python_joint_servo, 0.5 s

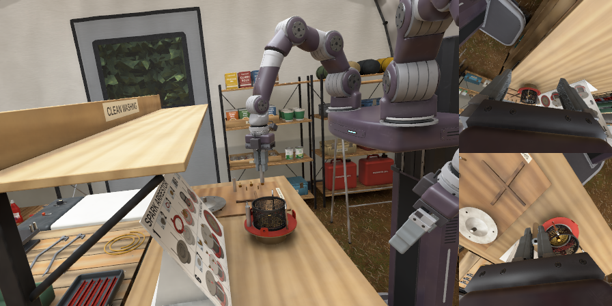R joints -21 30 30 94 -1 26 -34, 422 -52 978, 1 -1 -100, -82 57 -1, 14. L joints 74 24 47 88 29 46 -159, 212 437 968, 24 -43 -87, 86 50 -1, 94. Torso joints 819. Base. Camera 554 886 1271, -2 -97 -23, -99 5 -10
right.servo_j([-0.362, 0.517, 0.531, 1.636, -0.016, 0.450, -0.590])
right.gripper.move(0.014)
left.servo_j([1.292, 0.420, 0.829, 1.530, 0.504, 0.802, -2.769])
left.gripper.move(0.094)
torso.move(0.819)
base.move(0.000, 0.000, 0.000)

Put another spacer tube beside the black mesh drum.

right.servo_j([-0.506, 0.555, 0.495, 1.574, 0.000, 0.516, -0.680])
right.gripper.move(0.000)
left.servo_j([1.292, 0.418, 0.830, 1.532, 0.505, 0.802, -2.770])
